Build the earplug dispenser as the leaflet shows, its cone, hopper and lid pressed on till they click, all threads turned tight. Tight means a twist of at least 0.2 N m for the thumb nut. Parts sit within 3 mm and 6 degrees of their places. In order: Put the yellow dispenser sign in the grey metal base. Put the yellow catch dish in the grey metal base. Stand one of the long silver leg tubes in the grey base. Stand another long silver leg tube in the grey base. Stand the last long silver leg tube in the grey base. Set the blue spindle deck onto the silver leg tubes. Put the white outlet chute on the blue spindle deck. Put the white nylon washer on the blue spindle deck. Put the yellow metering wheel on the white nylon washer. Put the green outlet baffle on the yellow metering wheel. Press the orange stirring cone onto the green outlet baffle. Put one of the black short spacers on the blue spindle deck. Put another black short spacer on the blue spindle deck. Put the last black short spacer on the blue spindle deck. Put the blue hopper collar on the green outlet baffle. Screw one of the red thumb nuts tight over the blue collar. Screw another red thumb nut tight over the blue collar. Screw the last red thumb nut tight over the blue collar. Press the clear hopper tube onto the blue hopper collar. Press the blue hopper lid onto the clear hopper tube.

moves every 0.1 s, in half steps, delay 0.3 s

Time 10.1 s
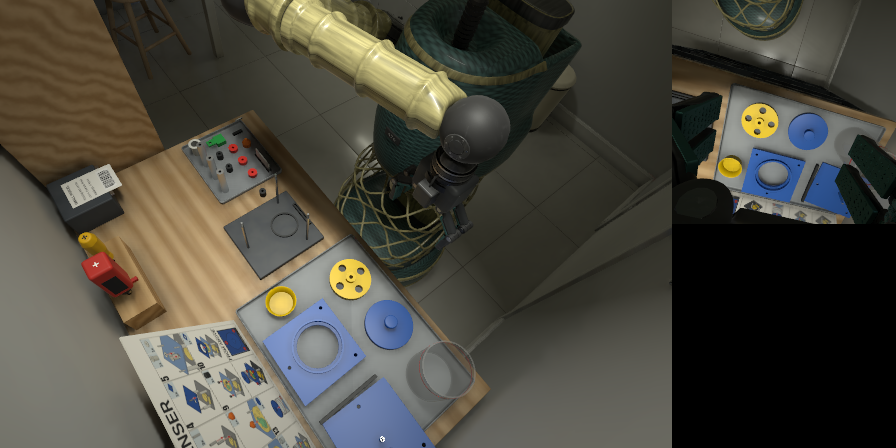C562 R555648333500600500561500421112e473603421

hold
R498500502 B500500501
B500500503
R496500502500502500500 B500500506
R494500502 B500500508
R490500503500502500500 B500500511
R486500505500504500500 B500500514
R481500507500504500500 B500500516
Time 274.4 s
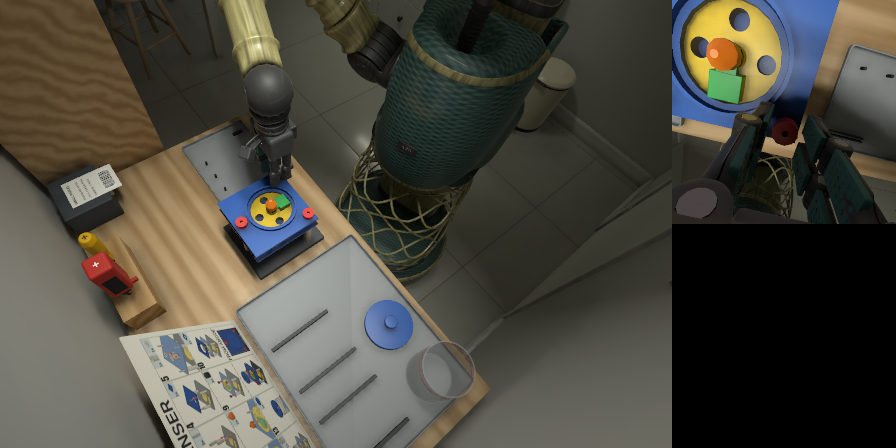C562 R483677376500600500426500567032e449589488

R500500500500392500500
R502500500500390500500
R502500498500392498500
R500500500500394498500
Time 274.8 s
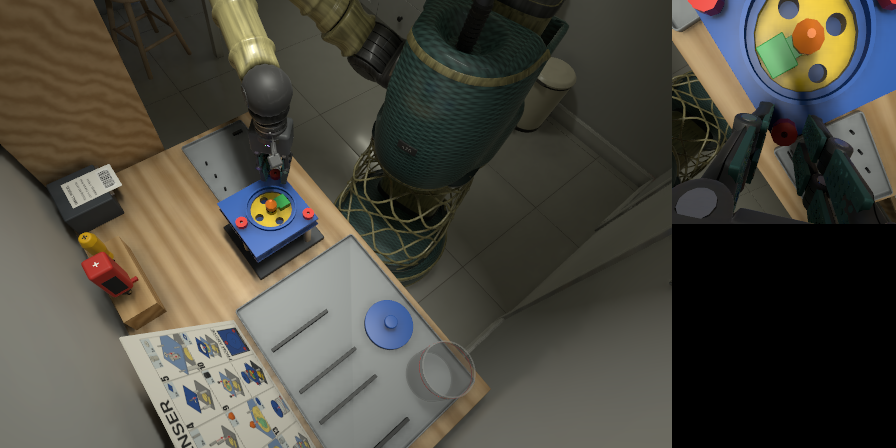C562 R483677376500600500400500490032e440600487

R500502500498396500500
R502500500498396500500
R502500500500396500500
R500500498500396500500e479538490
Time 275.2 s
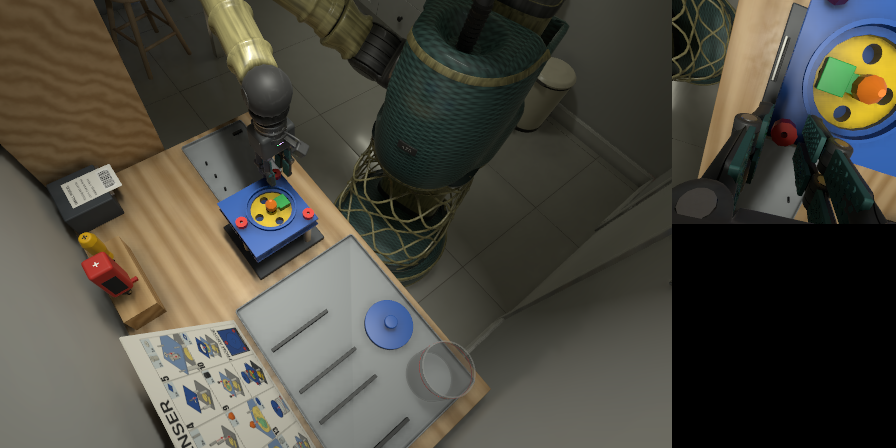C562 R483678376500600500439500421032e434609486

R500500500500396500500
R500500500500396498500
R502500500500396500500
R502500498500396500500
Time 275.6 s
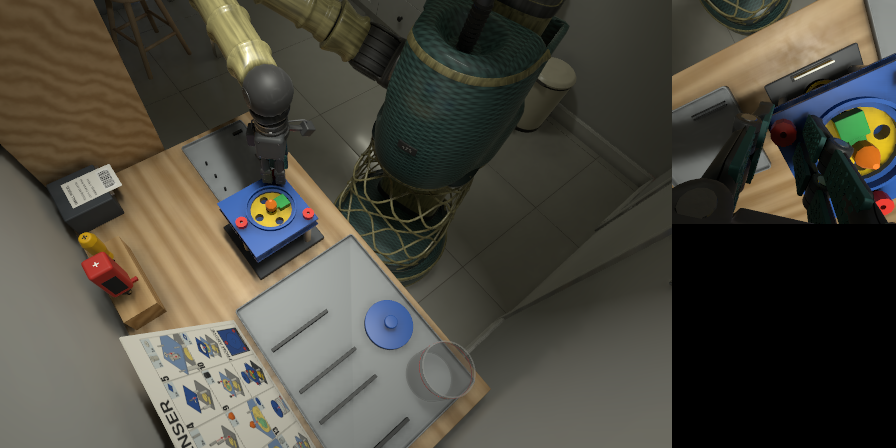C562 R483677376500600500514500401032e430617485

R500500500500406500483
R500500500500476500500
R502500500500558500500
R502500500502596500500e510478505
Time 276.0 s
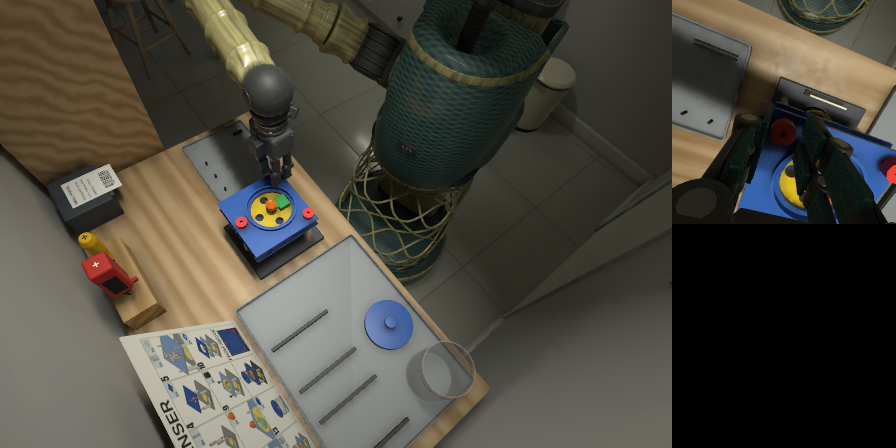C562 R483677376500600500578500438032e427622483

R502500500502604500500
R502500500502606500493
R502498500500606502504
R502498500502604502500
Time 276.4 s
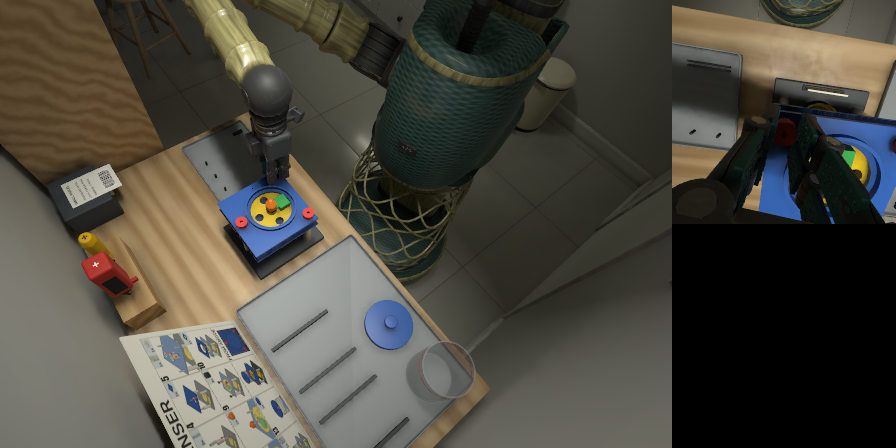C562 R483678376501600500532500405020e429618484

R502498498502604500500
R502498498502604500500
R502498498500604500500e520468503
R502498498500606500500
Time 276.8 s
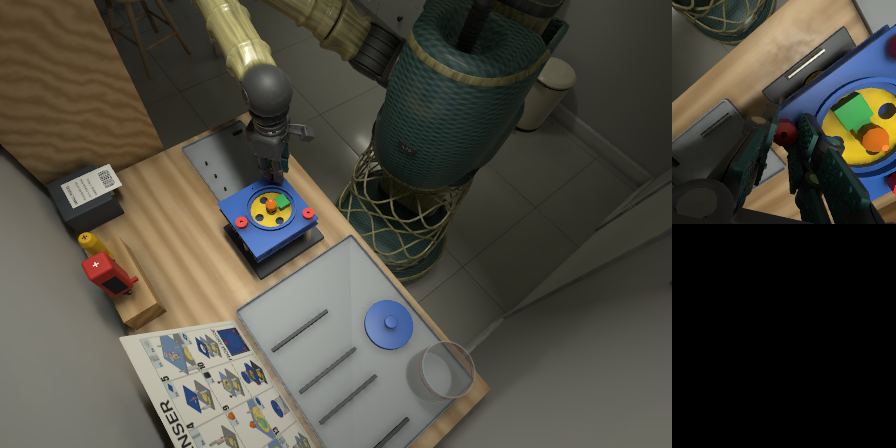C562 R483678376501600500454500411020e433611486

R502498498502608500500
R502498498502608500500
R504498498502608502500
R504498498502610502500
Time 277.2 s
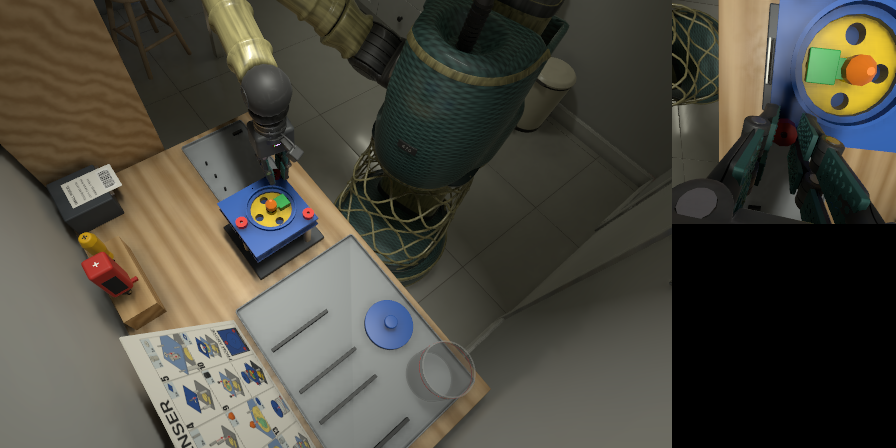C562 R483678376501600500404501472020e438603487

R504498498500610502500
R504498498500608502500e540454503
R504498498502610500500
R504498498502610500500
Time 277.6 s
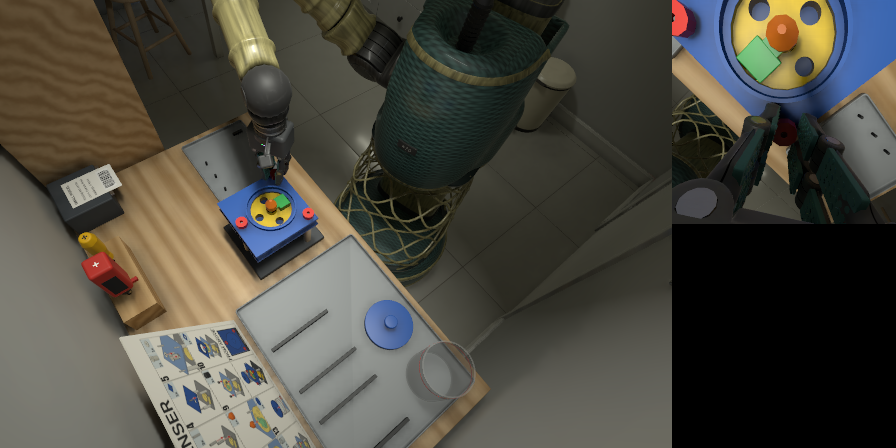C562 R483678376501600500415501552020e446592488

R504498498502608502500
R504498498502608502500
R504498498502610500500
R504498498502610500500
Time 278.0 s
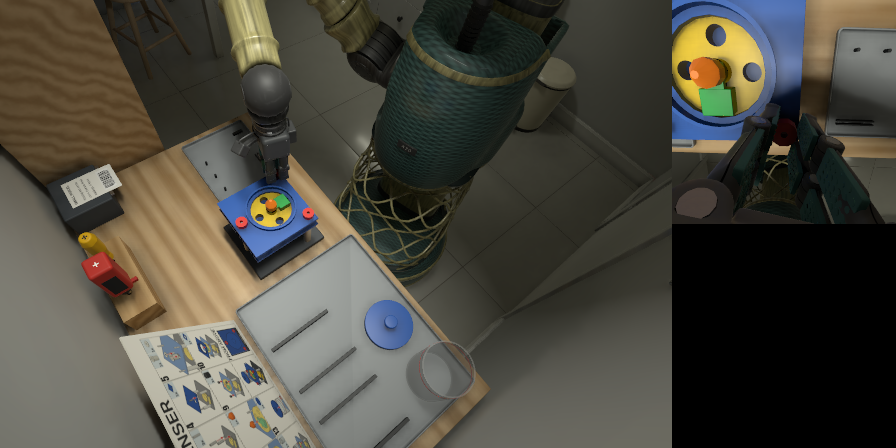C562 R483678376501600500481500598020e457581487

R504498498502610500500
R502500498500486500500
hold
hold
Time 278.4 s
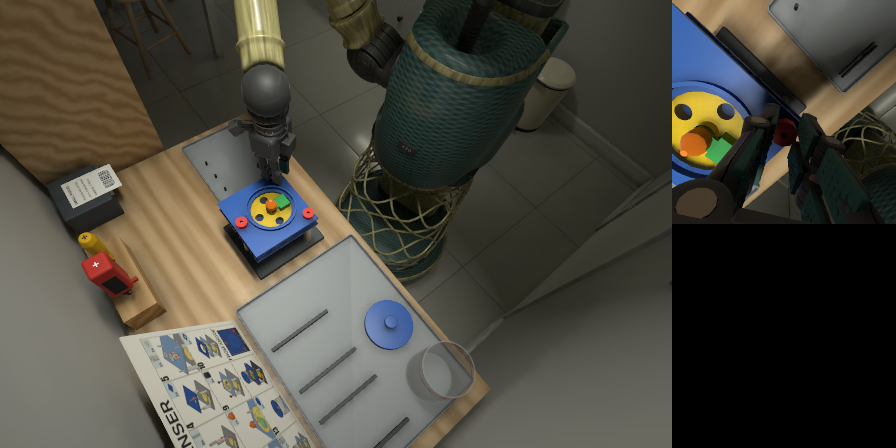C562 R483678376501600500559499581021e473568484

hold
hold
R502500498500500500490e494506502
R500500498500504500500e486510503
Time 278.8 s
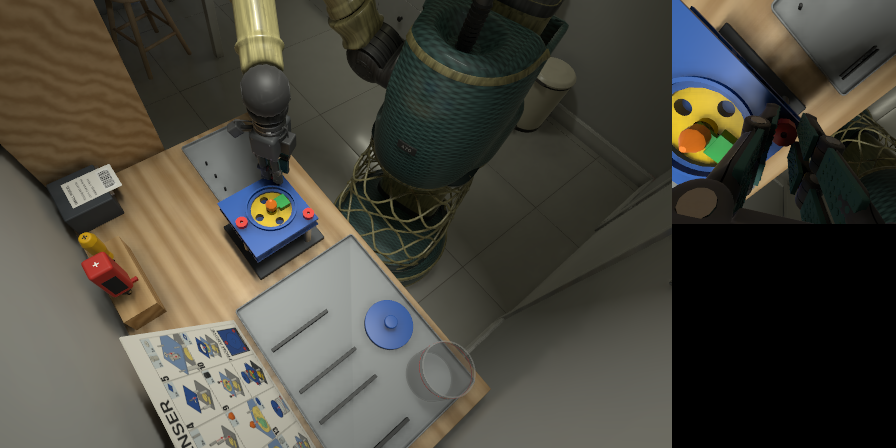C562 R483678376501600500537500593021e467572486

R500500498500508500500e484512503
R500500498500510500500e486510503
Re492506501
R500500498500504500500
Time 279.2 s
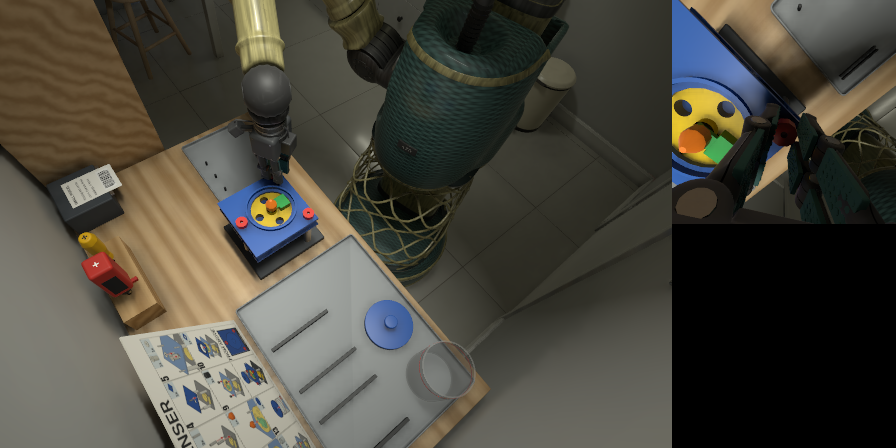C562 R483678376501600500539499592020e465574486

hold
hold
R500500498500502500514
hold
hold
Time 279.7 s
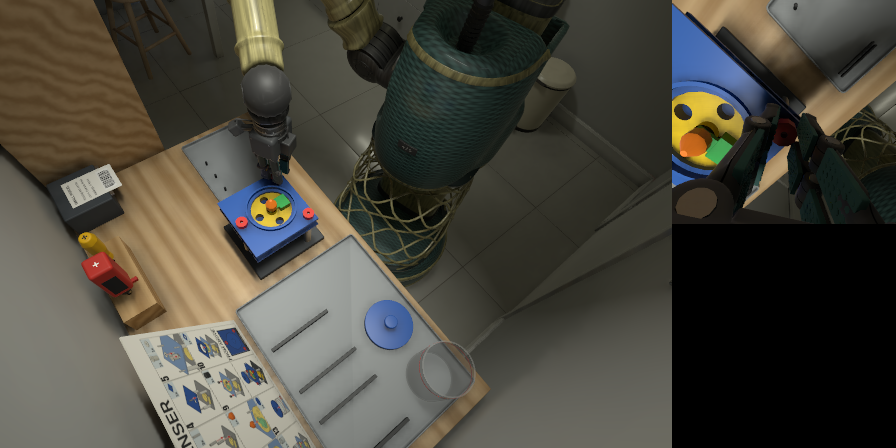C562 R483678376501600500542499591020e464575486

hold
hold
hold
R502490500e491508507
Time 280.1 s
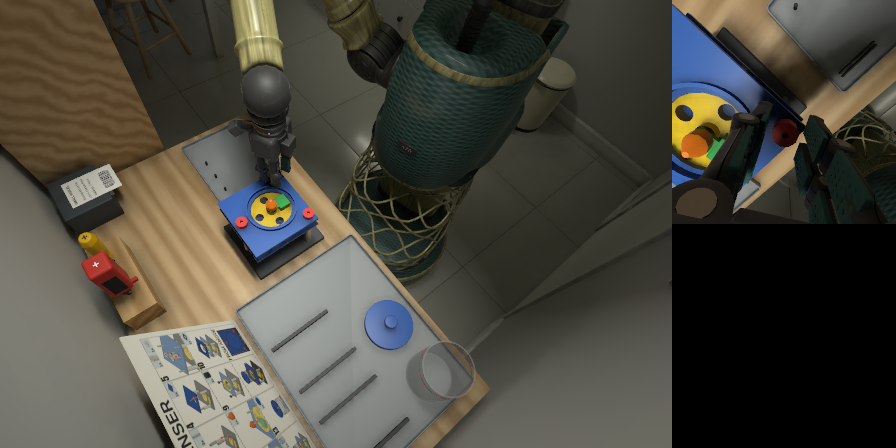C562 R483678376501600500542499591034e464574486

R504480498500498500500e483514511
R513474487500494500500e476520498
R524472472500488500540e469524480
R537472455500482500540e463530457
R550474441500476500540e479518434
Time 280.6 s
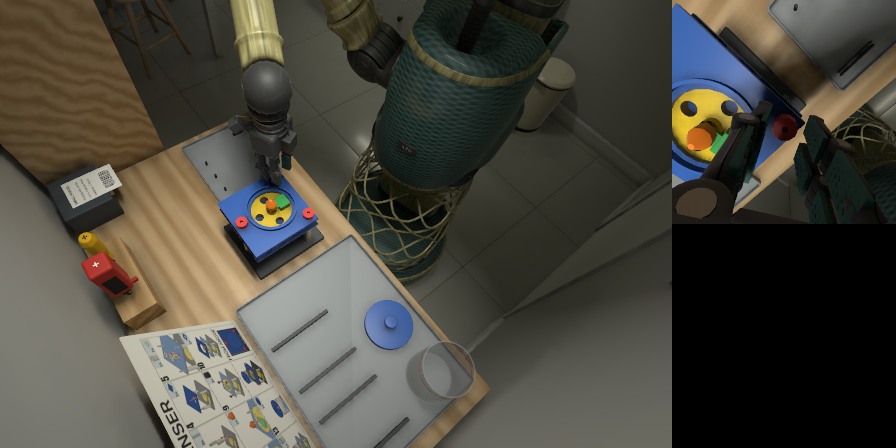C562 R484674375501600500541500591034e461577487

R565480424500470500540e506498412
R578486411500464500539e523488395
R583494406500462500500e528492388
R581500405498462500500
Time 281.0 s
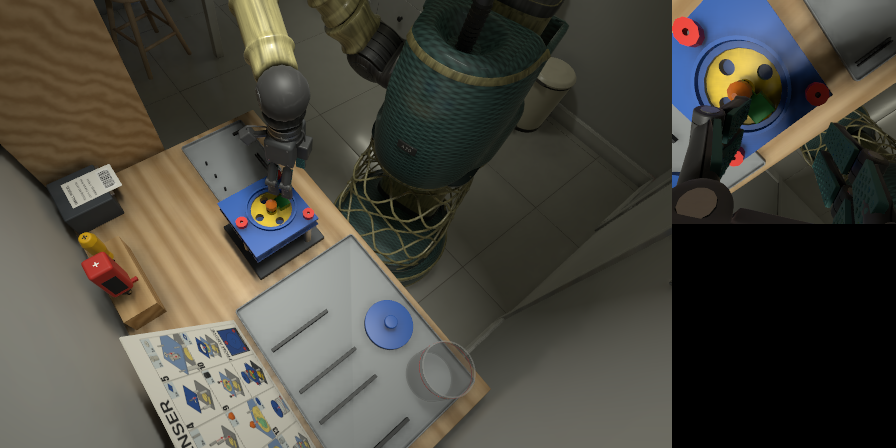C562 R495668363501600500524499597089e458580473

R581506405498460500500
R583508406498460500500
R583510406498462498500
R581512405498462498500
